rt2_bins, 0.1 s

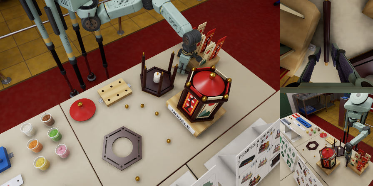R 811 129 28, -2 7 -100, 11 -99 -7, 32. Base. Camera 1018 -648 902, -30 46 -84, 82 57 2

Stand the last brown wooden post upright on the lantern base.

0 128 128 127 128 128 128 187 128 128 128
